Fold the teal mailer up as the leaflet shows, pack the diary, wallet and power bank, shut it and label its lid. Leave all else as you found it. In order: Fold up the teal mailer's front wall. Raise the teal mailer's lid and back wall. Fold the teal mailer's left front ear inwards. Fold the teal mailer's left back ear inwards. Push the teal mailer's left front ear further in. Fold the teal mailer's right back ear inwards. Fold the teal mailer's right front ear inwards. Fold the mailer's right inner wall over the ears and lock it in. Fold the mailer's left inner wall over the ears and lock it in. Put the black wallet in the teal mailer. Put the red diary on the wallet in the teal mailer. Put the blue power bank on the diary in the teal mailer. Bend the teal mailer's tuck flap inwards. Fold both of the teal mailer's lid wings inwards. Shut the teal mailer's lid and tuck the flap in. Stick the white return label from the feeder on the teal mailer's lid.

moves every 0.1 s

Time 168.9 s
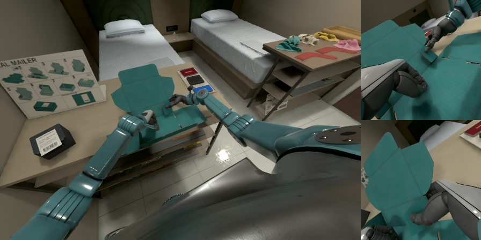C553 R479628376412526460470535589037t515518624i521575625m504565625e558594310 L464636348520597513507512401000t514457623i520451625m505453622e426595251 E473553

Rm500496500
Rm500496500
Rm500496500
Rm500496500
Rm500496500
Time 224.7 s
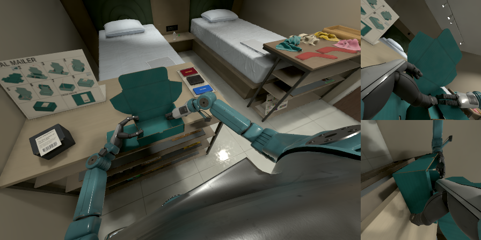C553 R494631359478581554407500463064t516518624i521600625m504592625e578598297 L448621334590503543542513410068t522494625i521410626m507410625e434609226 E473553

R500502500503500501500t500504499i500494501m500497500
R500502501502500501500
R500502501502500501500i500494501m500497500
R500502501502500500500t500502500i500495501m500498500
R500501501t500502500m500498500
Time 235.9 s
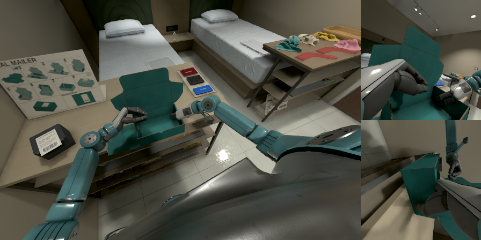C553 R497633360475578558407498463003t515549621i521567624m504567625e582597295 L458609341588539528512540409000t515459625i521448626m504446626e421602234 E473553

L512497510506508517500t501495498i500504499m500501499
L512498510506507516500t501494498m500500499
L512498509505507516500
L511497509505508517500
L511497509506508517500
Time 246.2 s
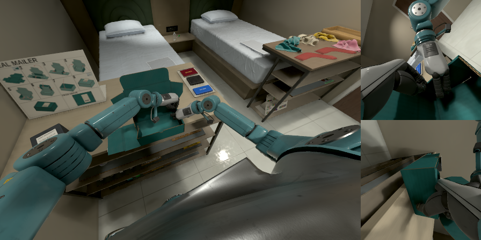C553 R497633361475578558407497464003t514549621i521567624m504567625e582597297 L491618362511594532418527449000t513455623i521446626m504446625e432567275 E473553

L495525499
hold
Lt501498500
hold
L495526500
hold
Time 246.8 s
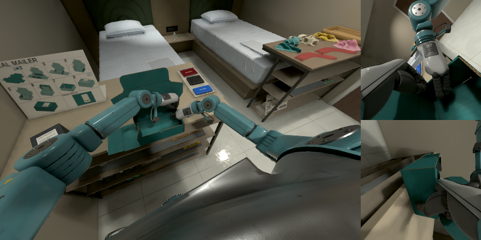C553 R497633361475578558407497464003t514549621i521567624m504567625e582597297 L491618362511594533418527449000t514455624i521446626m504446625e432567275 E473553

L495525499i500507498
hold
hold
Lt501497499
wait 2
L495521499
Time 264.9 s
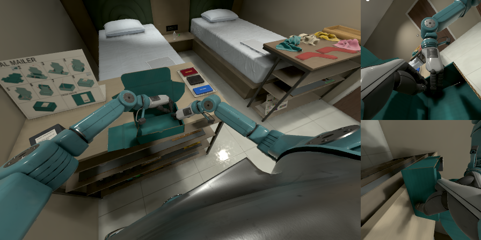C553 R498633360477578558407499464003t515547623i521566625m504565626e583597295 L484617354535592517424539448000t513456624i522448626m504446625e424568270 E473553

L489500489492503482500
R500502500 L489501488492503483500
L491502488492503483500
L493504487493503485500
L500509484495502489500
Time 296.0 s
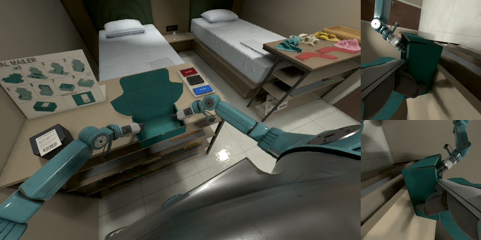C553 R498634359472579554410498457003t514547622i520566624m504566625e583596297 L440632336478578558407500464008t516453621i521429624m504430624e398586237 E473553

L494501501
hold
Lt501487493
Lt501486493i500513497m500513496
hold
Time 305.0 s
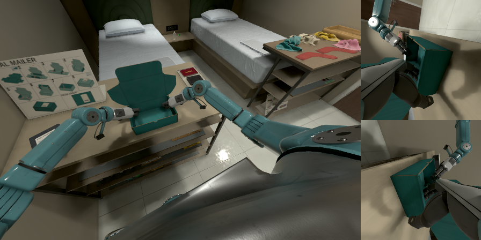C553 R488624373474578556409499459057t515511624i521583625m504584625e571592308 L431623353479578559406500466056t515489624i521417626m504417625e400577250 E473553

R502476494 L503476495
R501479495 L502479495
R501487497 L502487497
R500495499500500500500
hold
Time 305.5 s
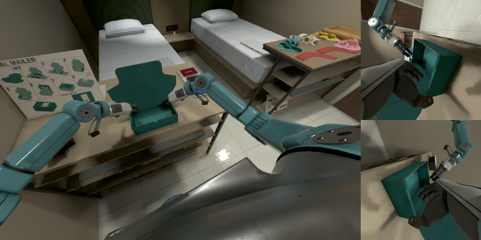C553 R489615371474578556409499459057t515511624i521583625m504584625e573590310 L432615351479578558406500466056t515489624i521417626m504417625e397575249 E473553

hold
hold
hold
L500500500
R500500499 L500499499
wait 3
R501484501 L495494498500496497500
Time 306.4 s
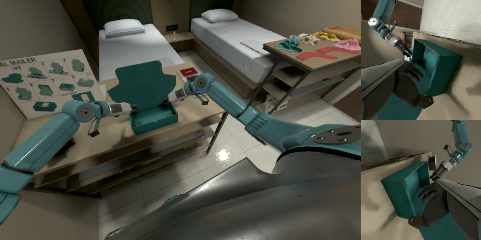C553 R488615371474578556409499459057t515511624i521583625m504584625e573590309 L432615351479578558406500466056t515489624i521417626m504417625e397575249 E473553

R504471502499502500500 L489487495501492493500
R514472507497508501500 L484481493501489490500
R525484513495514503500 L482479491501487489500
R531494517494517504500 L482478492501486488500
R532498517493517504500 L482478492501486488500
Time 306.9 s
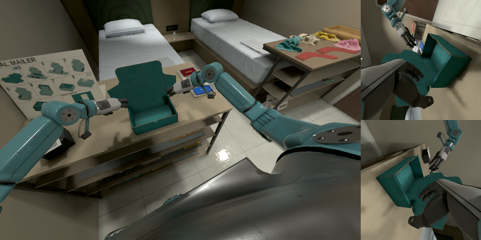C553 R498605375480581555403494475057t515511624i521583625m504584625e578587310 L424605347481581556416516448056t515489624i521417626m504417625e391575242 E473553

R531499517493517503500 L482478492501486488500
R529500517493518503500e509501494 L482479492501486488500
R529500516493518503500e507502494 L482479492501486488500
R528500515493518504500 L482480492501486488500
R528499516493518504500 L482479492501486488500
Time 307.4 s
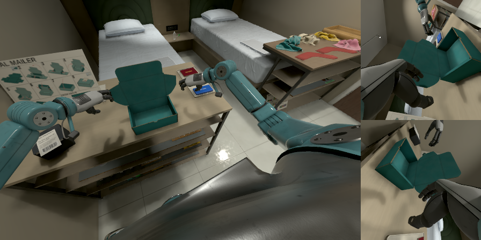C553 R514605384491587548401486508057t515511624i521583625m504584625e583587308 L415594343485584553437534430056t515489624i521417626m504417625e387575234 E473553

R528500516494518503500 L483480492501486488500
R528500515494518503500 L483480493501486488500
R527500515493518503500 L483480492501486488500
R527499515493518503500 L483480492501486487500
R527499516493517503500 L483480492501485488500
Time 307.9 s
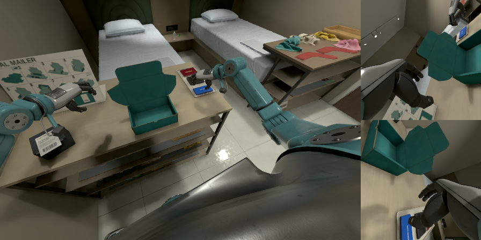C553 R529605391500592538410483541057t515511624i521583625m504584625e586586307 L406583339491585551466546418056t515489624i521417626m504417625e385576228 E473553

R527500515493517503500 L482480493501485488500
R528499515494518504500 L482479493501486488500
R528500515494518504500 L482479492501486488500
R528500516493518503500 L482479491501486488500e497497495
R528499516493518503500 L482479491501486488500e496496496
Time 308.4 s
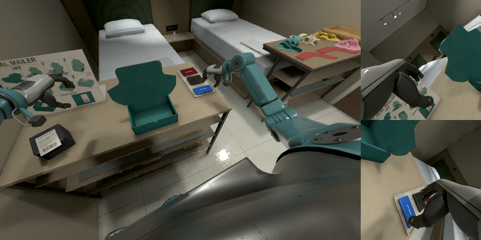C553 R544605399504597526430485569057t515511624i521583625m504584625e586584309 L397573334497586551500551414056t515489624i521417626m504417625e384576226 E473553

R528499516493518503500 L481478492501486488500
R529500516494517503500 L482478492501486488500
R530500517494517503500 L482479492501486489500
R530500517493518503500 L485483493501489491500
R531499517493518503500 L488487495501492494500
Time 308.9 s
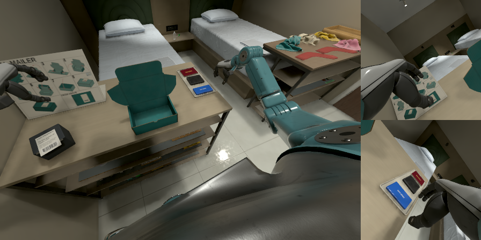C553 R559605407504599512456491590057t515511624i521583625m504584625e585579314 L388562330502585553531550419056t515489624i521417626m504417625e383574226 E473553

R532500517493518503500 L493492497500496497500
R531500517494517503500 L498497499500498499500
R526501514495514503500
R519502510497510502500
R510502506
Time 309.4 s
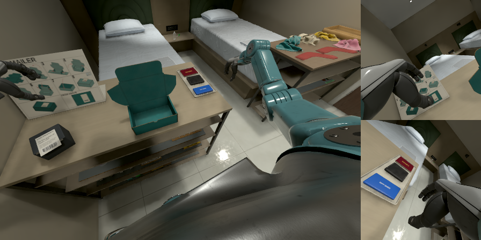C553 R573605414500600500482500598057t515511624i521583625m504584625e582571320 L386560329502585553536549420056t515489624i521417626m504417625e383574226 E473553

R504501502500502500500
hold
hold
hold
B504499504
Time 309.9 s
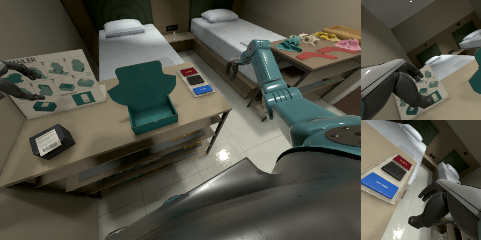C553 R574606415500600500484500599057t515511624i521583625m504584625e582571321 L386560329502585553535549420056t515489624i521417626m504417625e383574226 E473553

B517498516
B532497530
R497502503499500499500 B544496541
B549495545
B545496542
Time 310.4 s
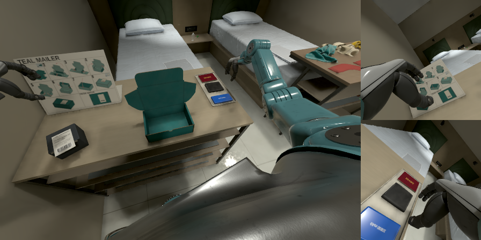C553 R574606415500600500484500599057t515511624i521583625m504584625e584571317 L386560329502585553535549420056t515489624i521417626m504417625e384574225 E473553

B533497531
B516498516
hold
hold
hold
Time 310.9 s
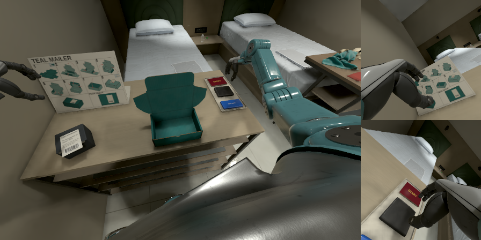C553 R574605415500600500484500599057t515511624i521583625m504584625e581571322 L386559329502585553535549420056t515489624i521417626m504417625e383574226 E473553

hold
hold
hold
R500500500
L500500500
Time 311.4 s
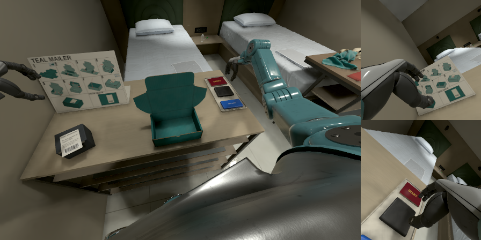C553 R574606415500600500484500599057t515511624i521583625m504584625e582571321 L386560329502585553535549420056t515489624i521417626m504417625e383574226 E473553

hold
hold
R499497502t500496500i500504500m500503500
R498496504500499500500t500490500i500510500m500509500
R498510503t500485500i500514500m500514500
R499526501t500485500i500515500m500516500
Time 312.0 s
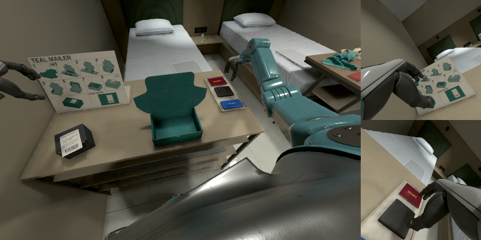C553 R574605416500600500483500599070t515505624i521590626m504590625e580570322 L386560329502585553535549420056t515489624i521417626m504417625e383574226 E473553

R500530500t500486499i500510500m500514500
R500523500i500507499
R500512500i500504499
R500504500
hold
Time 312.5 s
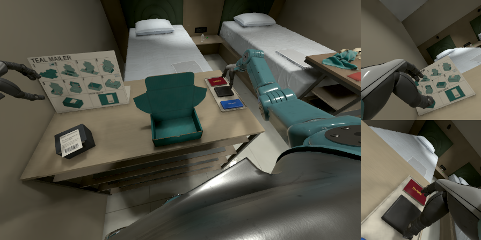C553 R574616416500600500483500599096t515488623i521606624m504606626e579573321 L386560329502585553535549420056t515489624i521417626m504417625e383574226 E473553

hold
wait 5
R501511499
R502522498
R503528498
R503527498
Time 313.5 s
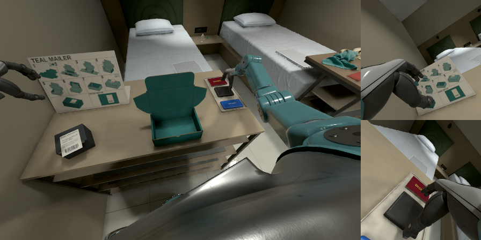C553 R574623415500600500483500599096t515488623i521606624m504606626e578574320 L386560329502585553535549420056t515489624i521417626m504417625e383574226 E473553

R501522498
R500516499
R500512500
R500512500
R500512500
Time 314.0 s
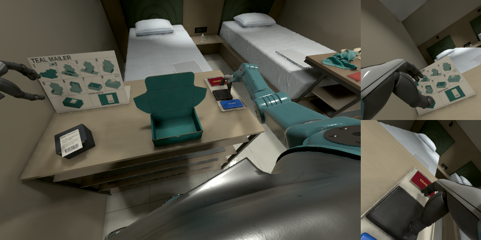C553 R575632415500600500483500599096t515488623i521606624m504606626e576575320 L386560329502585553535549420056t515489624i521417626m504417625e383574226 E473553

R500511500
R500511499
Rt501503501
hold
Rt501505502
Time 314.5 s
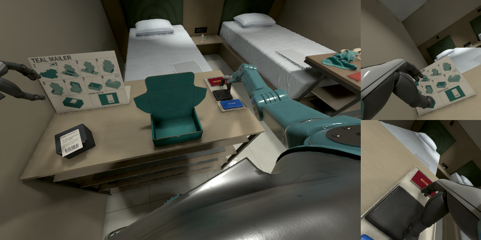C553 R575633415500600499483501599096t514485622i521606624m504606626e575574322 L386560329502585553535549420056t515489624i521417626m504417625e383574226 E473553

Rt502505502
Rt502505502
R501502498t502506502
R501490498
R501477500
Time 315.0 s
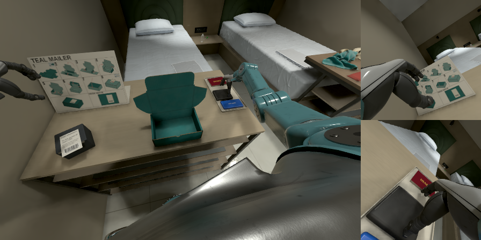C553 R575631415501600498483502599096t515490624i521606624m504606626e576575321 L386560329502585553535549420056t515489624i521417626m504417625e383574226 E473553

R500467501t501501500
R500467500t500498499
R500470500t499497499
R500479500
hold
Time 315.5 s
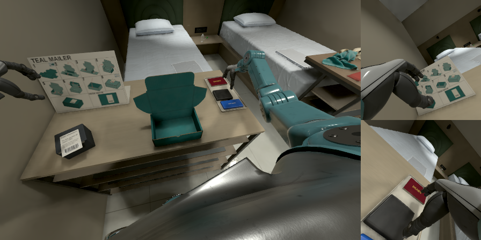C553 R575616415500600500483500599096t515488623i521606624m504606626e580574320 L386559329502585553535549420056t515489624i521417626m504417625e383574226 E473553

R500498500
hold
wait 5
R496511494
R492521487
R490527484500501500500
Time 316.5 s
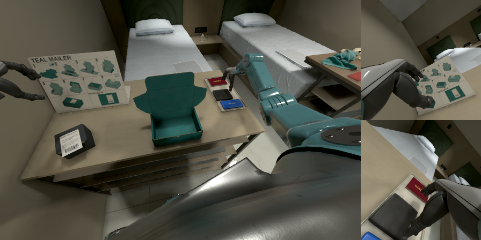C553 R573620412500600500483500599096t515488623i521606624m504606626e581577317 L386560329502585553535549420056t515489624i521417626m504417625e383574226 E473553

R490526485
R493523488
R496517493
R498513497
R499512499
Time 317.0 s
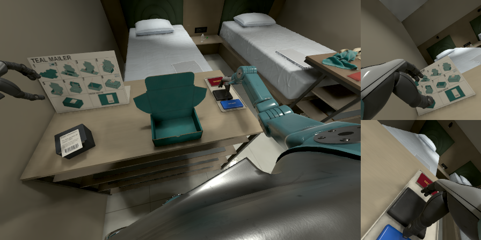C553 R570631407500600500484500599096t515488623i521606624m504606626e581583312 L386559329502585553535549420056t515489624i521417626m504417625e383574226 E473553

R500512500
R500511501
R499507503
R499506505
R499505506
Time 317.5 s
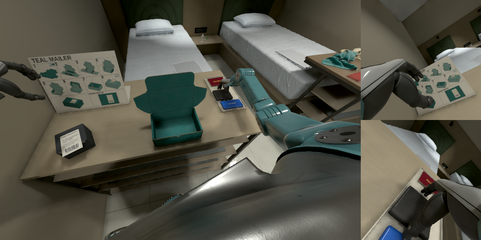C553 R570634408500600500484500599096t515485622i521606624m504606626e579583314 L386560329502585553535549420056t515489624i521417626m504417625e383574226 E473553

R499505507t501505502
R499504507t501507503
R499504506t501507503
R499503505t501509503
R500504502t500509503
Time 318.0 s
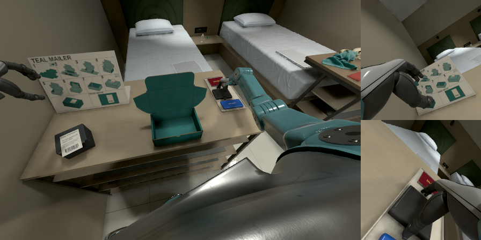C553 R569635411500600499484501599096t516488623i521606624m504606626e576581317 L386560329502585553535549420056t515489624i521417626m504417625e383574226 E473553

Rt500502501
R500500500
Rt500498499
Rt500497499
hold
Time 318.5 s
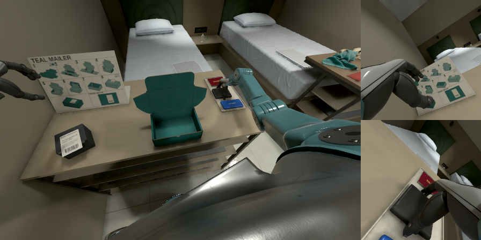C553 R569635412500600500484500599096t516490623i521606624m504606626e576581317 L386559329502585553535549420056t515489624i521417626m504417625e383574226 E473553

Rt499501500i500496501
Rt499509501i500491501m500494500
R500500499i500487501m500488500
R501500497t500507501i500495500m500489500
Rt500506501i500498501m500502500
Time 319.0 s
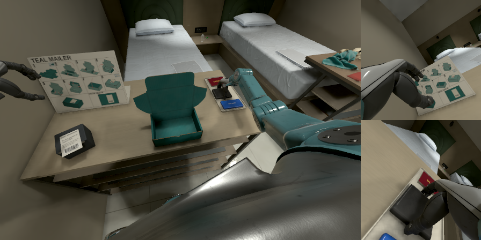C553 R569635411500600500484500599089t515493624i521597625m504597625e577581316 L386560329502585553535549420056t515489624i521417626m504417625e383574226 E473553

R501499498t501515502i500494501m500503500
R500499498t501522502i500488502m501498500
R500500498t501521502i499485502m501495500
Rt501521501i499482502m500493500
hold
hold
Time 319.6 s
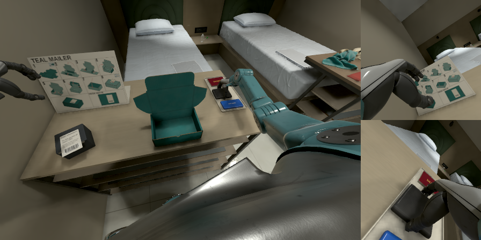C553 R569635410500600500484500599085t515499625i521598625m504599625e578582315 L386560329502585553535549420056t515489624i521417626m504417625e383574226 E473553

hold
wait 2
R500494500
R500487500
R500482500
R500480500
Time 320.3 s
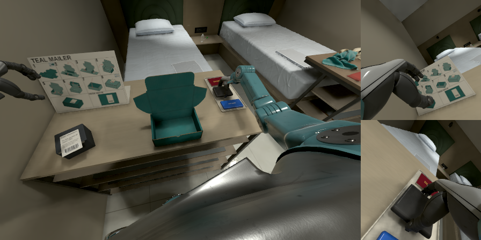C553 R569631410500600500484500599085t515499625i521598625m504599625e579582315 L386560329502585553535549420056t515489624i521417626m504417625e383574226 E473553

R500474500
R500468500
R500469500
R500476500
R500487500
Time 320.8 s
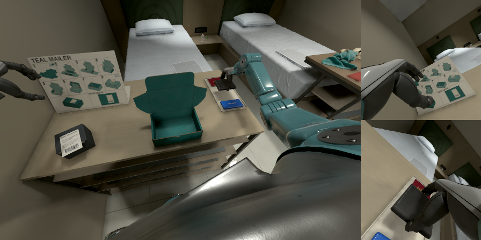C553 R570616410500600500484500599085t515499625i521598625m504599625e582579316 L386560329502585553535549420056t515489624i521417626m504417625e383574226 E473553

hold
hold
hold
R500484500
R500467500
R500453500
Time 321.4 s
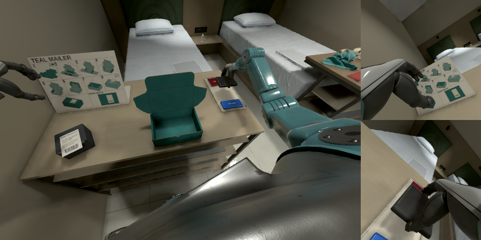C553 R570609410500600500484500599085t515499625i521598625m504599625e583576317 L386560329502585553535549420056t515489624i521417626m504417625e383574226 E473553

R500448500
R500444500
R500444500
R500443500
R500444500
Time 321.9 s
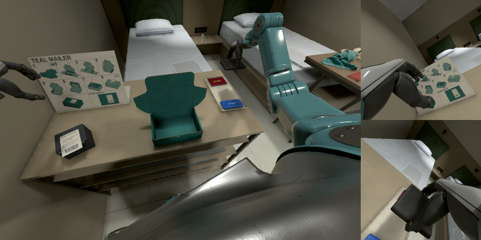C553 R570584410500600500484500599085t515499625i521598625m504599625e583565323 L386560329502585553535549420056t515489624i521417626m504417625e383574226 E473553

R500444500
R500444500
R499444500
R497444498
R490449490
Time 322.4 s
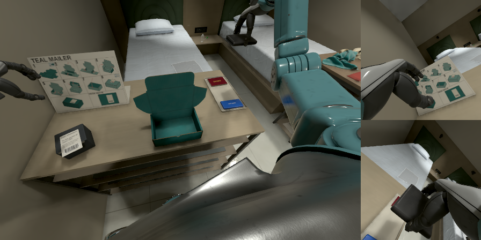C553 R569551410500600500484500599085t515499625i521598625m504599625e579547330 L386560329502585553535549420056t515489624i521417626m504417625e383574226 E473553

R481457481
R470472472
R463486465500499500500
R460496462e502514498
R459500461e509508496
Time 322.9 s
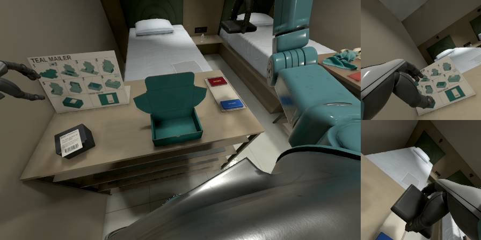C553 R554538395500600501484499599085t515499625i521598625m504599625e576546331 L386560329502585553535549420056t515489624i521417626m504417625e383574226 E473553

R459501460499499501500e514501495
R459500460e515493495
R459501461499499501500e512487497
R459501461e507483499
R459501460499499501500e504481500
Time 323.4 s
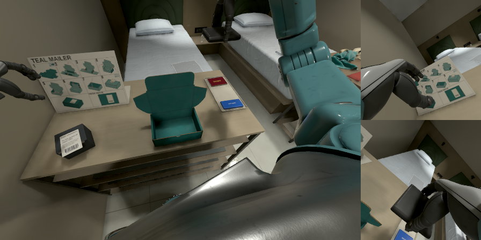C553 R532538374500600501483499598085t515499625i521598625m504599625e582542330 L386560329502585553535549420056t515489624i521417626m504417625e383574226 E473553

R459501460499498501500e497479502
R459501460e493477503
R459500461e485476505
R459500461499499500500e481473505
R459501461e478474505
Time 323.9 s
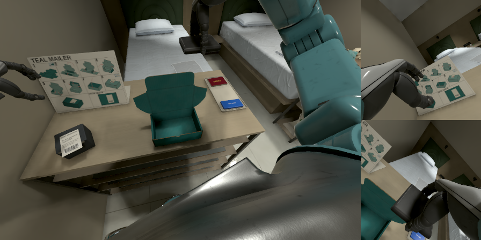C553 R511538354501600501481500598085t515499625i521598625m504599625e577530331 L386560329502585553535549420056t515489624i521417626m504417625e383574226 E473553

R460505461499499501500e477473503
R462513464499499501500e477476502
R471528473e487485501
R481543482e497492499 Le500501500
R492552491e505500499
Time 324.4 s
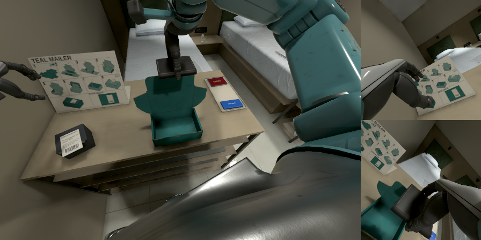C553 R494550338500600500480500598085t515499625i521598625m504599625e568520332 L386560329502585553535549420056t515489624i521417626m504417625e383574226 E473553

R498555497e508511501
R500556500e506521503
R500556500
R500555500
R501555500
